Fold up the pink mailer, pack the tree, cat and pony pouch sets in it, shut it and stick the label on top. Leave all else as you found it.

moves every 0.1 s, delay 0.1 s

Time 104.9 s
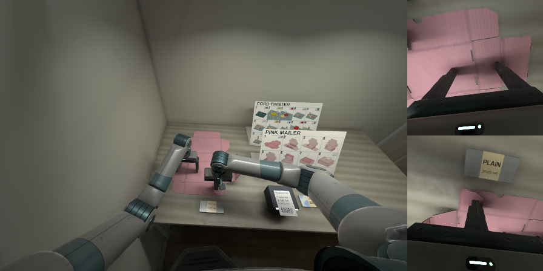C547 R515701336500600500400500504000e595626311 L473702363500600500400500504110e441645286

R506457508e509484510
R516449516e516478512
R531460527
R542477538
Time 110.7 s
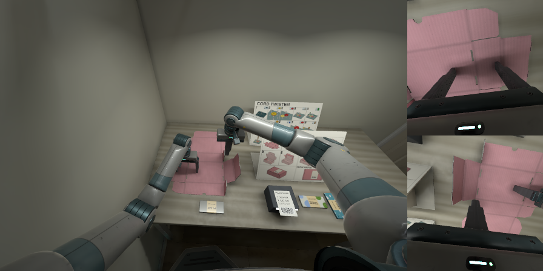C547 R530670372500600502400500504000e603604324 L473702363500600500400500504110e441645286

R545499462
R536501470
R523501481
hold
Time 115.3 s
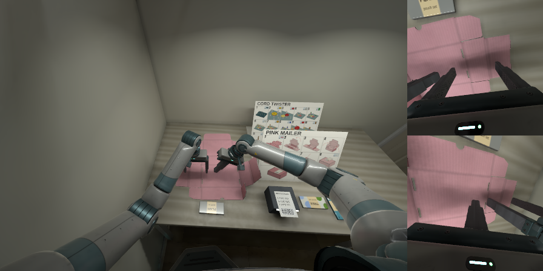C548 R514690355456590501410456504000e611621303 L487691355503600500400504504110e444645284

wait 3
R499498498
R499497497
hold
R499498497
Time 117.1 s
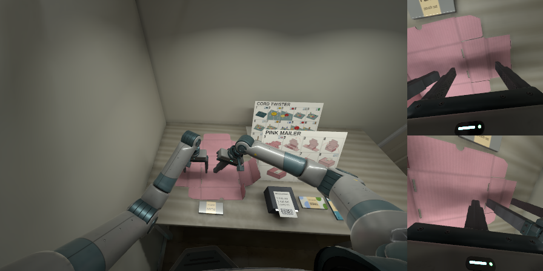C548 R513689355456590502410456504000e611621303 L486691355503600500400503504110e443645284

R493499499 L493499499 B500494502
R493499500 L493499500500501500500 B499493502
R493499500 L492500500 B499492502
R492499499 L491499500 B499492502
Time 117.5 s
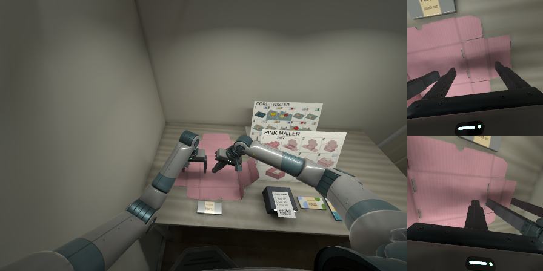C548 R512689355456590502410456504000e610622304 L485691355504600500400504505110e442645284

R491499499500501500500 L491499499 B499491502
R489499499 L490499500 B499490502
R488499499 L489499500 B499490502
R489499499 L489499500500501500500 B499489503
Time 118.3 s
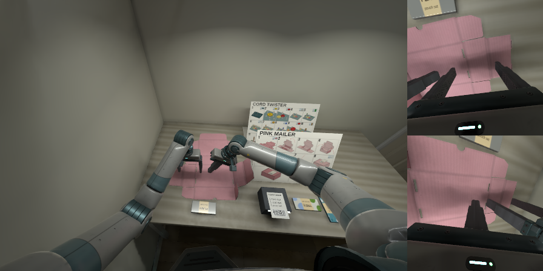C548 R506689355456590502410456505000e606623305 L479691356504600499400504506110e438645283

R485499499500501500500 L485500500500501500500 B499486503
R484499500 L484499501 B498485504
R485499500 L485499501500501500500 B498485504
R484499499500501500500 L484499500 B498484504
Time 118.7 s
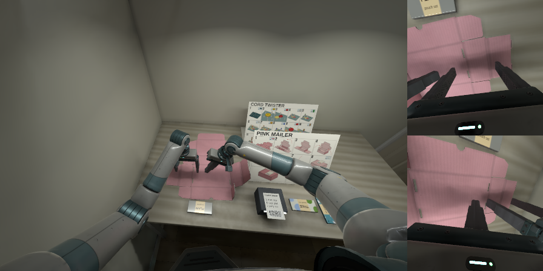C548 R501689355456590503411456506000e602624306 L474691356503600499400503507110e435645283

R484499499 L484499500 B498484504
R483499500500502500500 L483500501500501500500 B498484504
R482499500e483506504 L483499501 B498484504
R482499500e483506504 L482499501 B498483504
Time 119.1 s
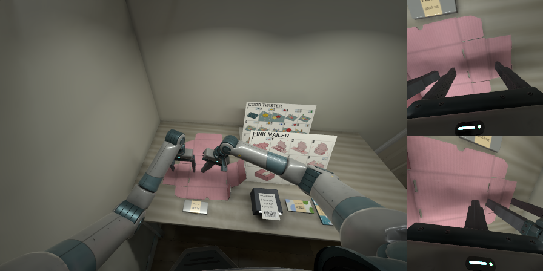C548 R496689355456590503411456508000e598625308 L469691357504600499400504508110e431646283

R482499500e482506504 L482499501501501500500 B498482504
R482499500500501500500 L482499501 B498482504
R483499501 L482499501500502500500 B498482504
R482499501500502500500 L482499501 B498482504
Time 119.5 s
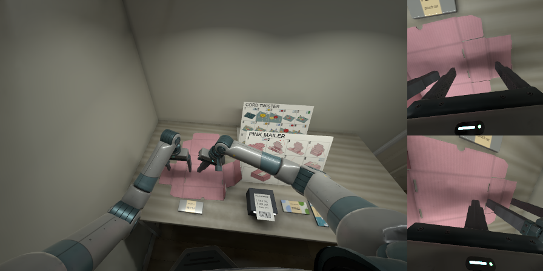C548 R491689355456590504411456508000e594627309 L464691357504600500400504509110e428645282

R481499500 L481499501 B498482505
R481499500 L481499502500501500500 B498482505
R481499500501501500500 L481499502 B498482505
R482499501 L482499502500501500500 B498482504
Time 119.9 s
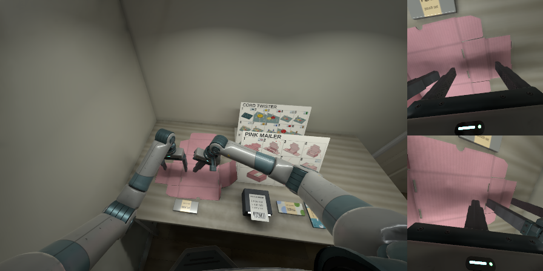C548 R485689356456590504411456510000e588628310 L458691358504600499401504510110e423645282

R482499501 L482499501500501500500 B498482504
R481499501500501500500 L481499501 B498481504
R481499500 L481499502500502500500 B498481505
R481499500500502500500 L482499502 B497482505
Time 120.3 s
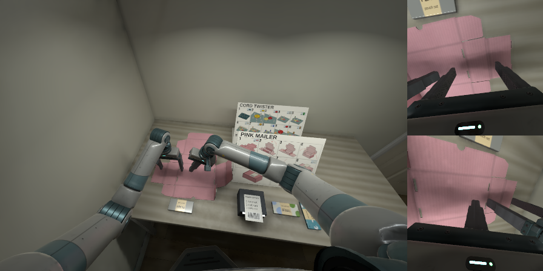C548 R479689356456590505411456510000e583628311 L452691359504600499401504511110e420644282

R482499500 L482499502 B497482504
R482499500 L481499502501501500500 B498482504
R482498500500501500500 L482498502 B498482504
R483499502 L483499502 B498483504
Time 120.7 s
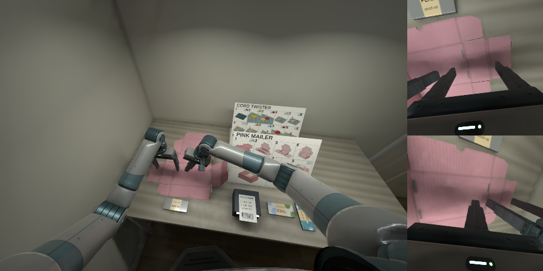C548 R473689357456590506411456512000e578629313 L446691360504600499401504513110e416644282

R483499502500501500500 L484499502500501500500 B498483504
R483499501 L483499502 B498484504
R484499501500501500500 L484499502500501500500 B498484504
R484499501 L484499502500501500500 B498484504
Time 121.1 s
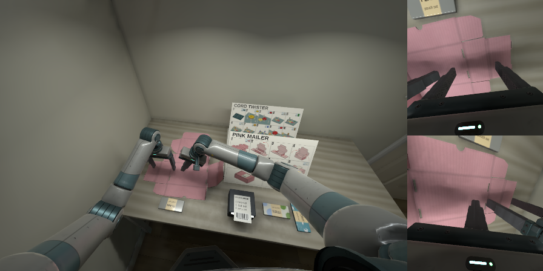C548 R468689357457590506411456513000e572629314 L441691361504600499401504514110e413643282

R485498501501502500500 L485499501500501501500 B498484504
R485499501 L485499502500501501500 B498485504
R486499500e483502500 L486499502 B498486503
R486499501500501500500 L486499502500501500500 B499486503
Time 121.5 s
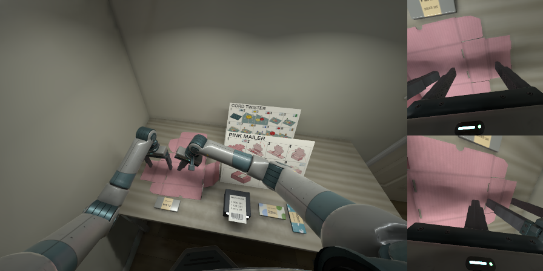C548 R463689358457590507411456514000e568629315 L436691361503600499401503515110e410642282

R486499500 L487499501 B499486503
R487499501 L487499501500501500500 B499487504
R489499501500501500500 L488499501 B498488503
R489498500 L488499501500501500500 B498489503
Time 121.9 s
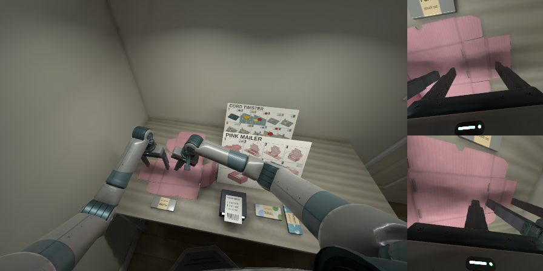C548 R458689358457590507411456515000e563629314 L432691362503600499401504516110e408641282

R489499500 L489499501 B498489503
R490499501 L490499501 B499490503
R491499501500501500500 L491499502501501500500 B499490502
R491499501 L492499502 B499491502
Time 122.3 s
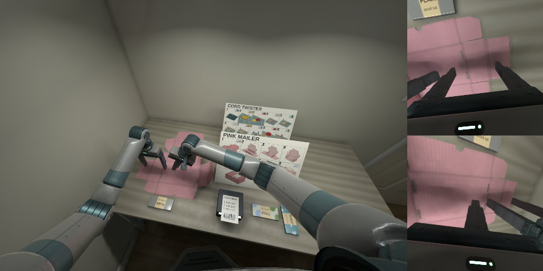C548 R455689359457590507411456515000e561629315 L429691363504600499401504517110e406640282

R492499500 L493499501 B499492502
R493499500 L493498500 B499493502
R494499500 L494498500 B499494501
R495499500 L494499500 B499494501
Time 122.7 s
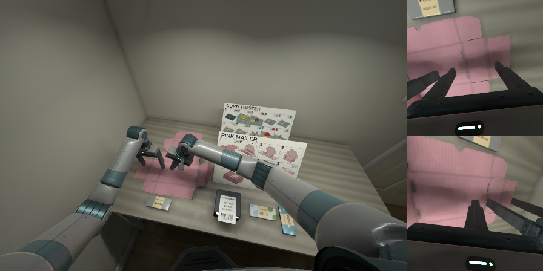C548 R452689359457590507411456516000e557629316 L426691363504600500402504518110e404640282

R495499500 L496499500500501500500 B500495501
L496499500 B500496501
R497499500 B500497501
R498499499500501500500 L497499500 B499497501
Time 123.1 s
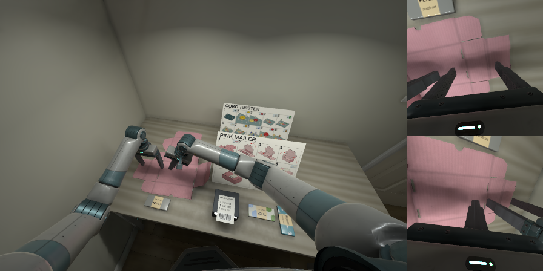C548 R451689359457590507411456516000e556628316 L424691364504600500402504518110e403639282

R498498499
hold
hold
hold
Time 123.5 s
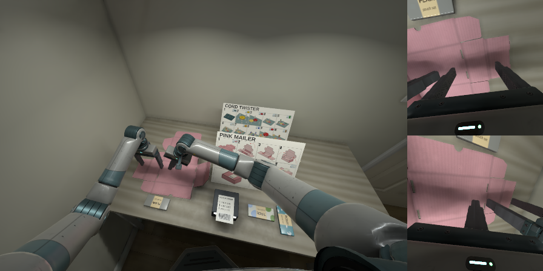C548 R450689359457590508412456517000e555628316 L423691364504600500402504518110e403639282

R500511500500498500500 L489500501500499500500
R499522500500497500500 L477501502500498500500
R499530500500496500500 L461504503500497500500
R499530500501496500500 L455508504500496500500
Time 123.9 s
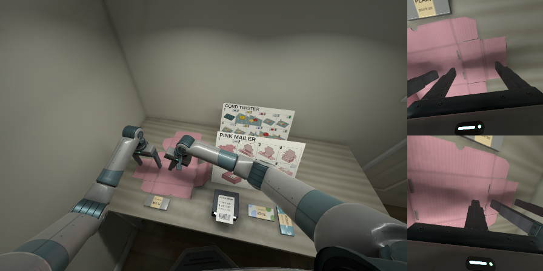C548 R450693360457590507411457515000e554629316 L419692364504600499402504517110e402638282

R499526500 L462517503
R499523499 L477525501
R500522499 L490527500
R500521499 L498524499
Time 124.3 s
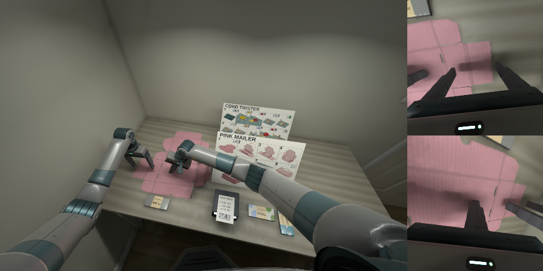C548 R449701360457590506411456512000e552630314 L408698365504600499401504514110e398637281

R501521499 L501516500
hold
hold
hold
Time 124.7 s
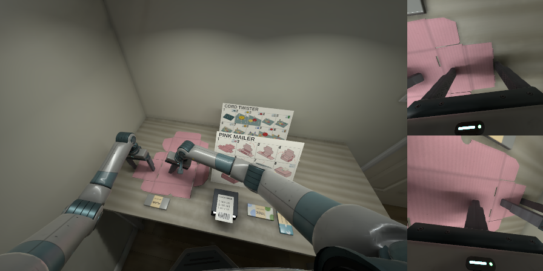C547 R448702362455589507412455512000e550630316 L407703367504600500401504514110e398637283

hold
L502501501500500500500
L505501501
L508500500
L509500500
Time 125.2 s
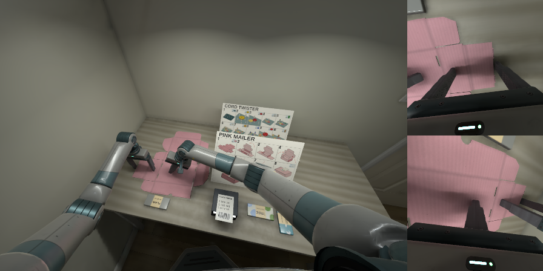C547 R448702362456589506411455512000e550630316 L408703367503600500401503514110e398637283

L507500500
L506499500
L506494500
L506489500
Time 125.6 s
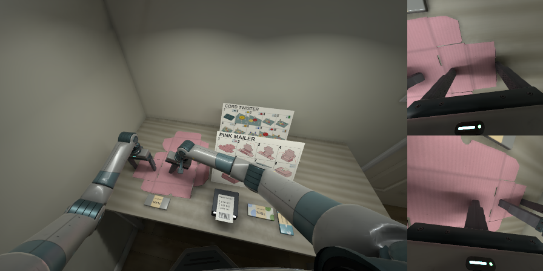C547 R448702362456590506411455512000e551630316 L409703367502600500401502514111e399638283

L508483499
L510480499
L514478499
L518478498
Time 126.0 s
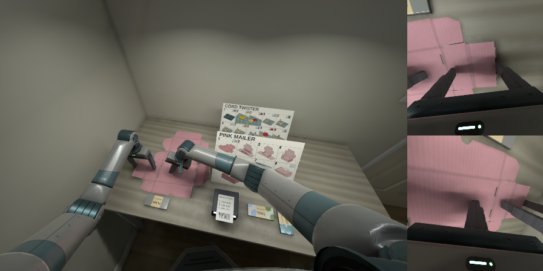C547 R448702362456590506411456512000e551630316 L410698367502600500401502514112e399637283

L524478497
L530481496
L536485495
L538489495
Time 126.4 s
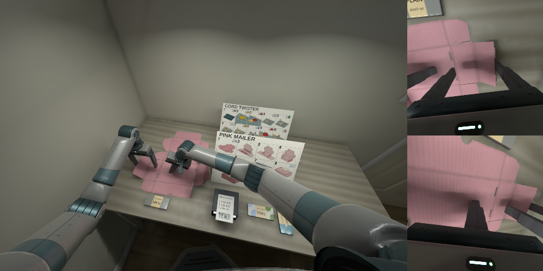C547 R448702362456590506411456512000e551630316 L415691366501600500401501514111e400637284

L534490495
L525489497
L502487500
L476487504
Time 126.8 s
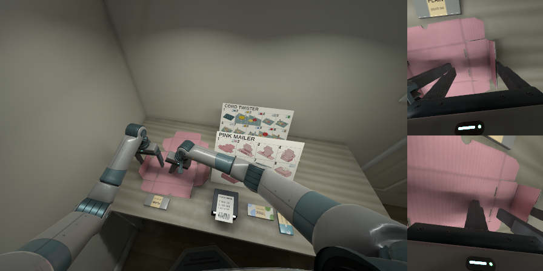C547 R448702362456589506411455512000e550630316 L425687365502600500401502514110e404639285

L454494507
L444506509
L455524507
L473538505
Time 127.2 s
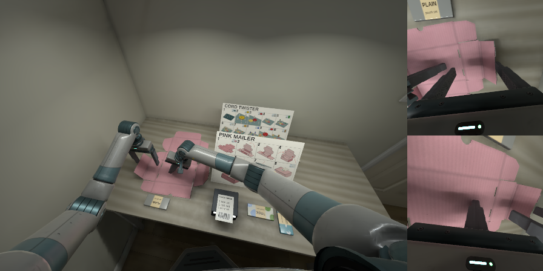C547 R448702362456589506411455512000e550630316 L418684366503600500401503514110e399636285

L492541502
L504535500
L507522499
hold
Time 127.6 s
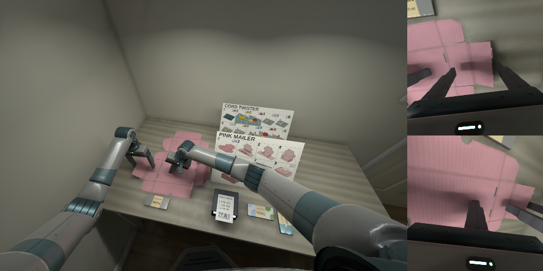C547 R448702362456589506411455512000e550630316 L410696367504600499401504514110e398637284

L501505500
hold
hold
hold
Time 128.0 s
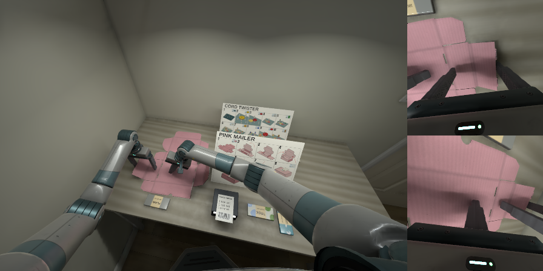C547 R448702362456589506411455512000e550630316 L411699366503600500401503514110e399638283

hold
hold
L500501502
L500502502
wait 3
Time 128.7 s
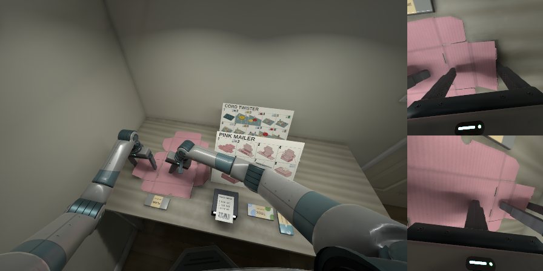C547 R448702362456589506411455512000e550630316 L411699367503600500401503514110e399638283

L500496501500500500460
L499492501500500500460
L500488501500500500460
L503490499499500499460
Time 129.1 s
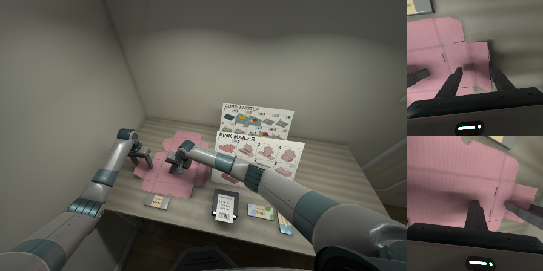C547 R448702362456589506411455512000e550630316 L410698367503600500401503514073e399637284

L501493500499500500460
L500496500500500499466
hold
L499498501500500500500
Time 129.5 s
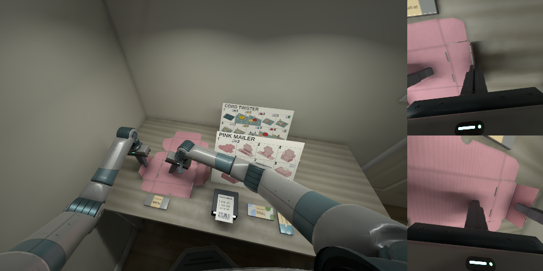C547 R448702362456589506411455512000e550630316 L411695367504600499401504514002e398637284

L500491500500500501500
L503481500500500503500
L507474500501500504500
L511471499
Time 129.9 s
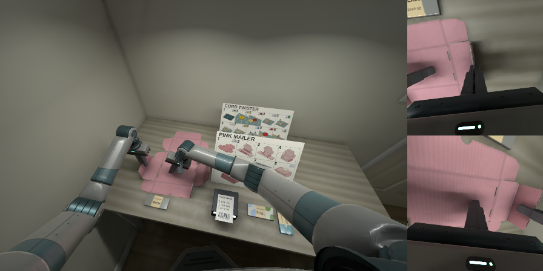C547 R448702362456589506411455512000e550630316 L412691367502600500401503514002e398637284

L516472498501500503500
L519474498500500503500
L523477497500500504500
L526480497500500503500e508498508
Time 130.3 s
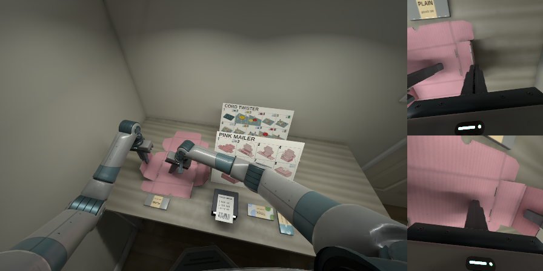C547 R448702361456589506411455512000e550630315 L417683366499600500401499513002e399636285

L529484496500500503500e504495509
L530488496500500503500e500493510
L530490496e499492510
L528494496500501502500e499492510
